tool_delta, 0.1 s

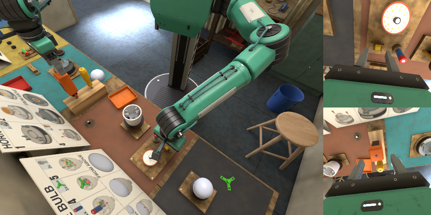R -380 401 446, 1 100 0, -77 1 64, 70. L 49 601 223, 3 100 4, -77 0 64, 44. Base. Camera 657, 3 83 56, 100 -3 0

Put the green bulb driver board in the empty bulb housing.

R500500500 L500500499500500500460 B500500500
